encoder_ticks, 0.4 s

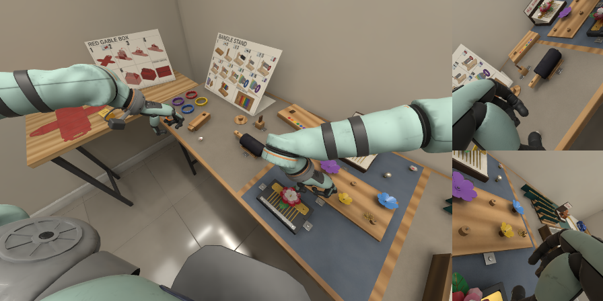R joints 110 33 -104 109 -127 131 -50, 393 -127 887, -11 -15 -98, 7 -99 14, 20, tips 14 17 91, 13 62 92, 5 37 62. L joints 47 113 -39 126 127 -47 1, 422 317 992, 0 -1 -100, -76 65 0, 15, tips 14 -20 90, 14 -58 92, 5 -37 62. Torso joints 202. Base. Camera 162 29 1316, 57 24 -79, 32 -94 -6
3305,2423,863,3289,605,3543,1482,20,14,17,91,13,62,92,5,37,62,2587,3335,1606,3481,3488,1515,2063,15,14,-20,90,14,-58,92,5,-37,62,202,0,0,2048

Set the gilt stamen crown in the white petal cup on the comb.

3256,2474,866,3199,661,3627,1604,20,14,17,91,13,62,92,5,37,62,2587,3336,1606,3482,3489,1516,2062,15,14,-20,90,14,-58,92,5,-37,62,202,0,0,2048
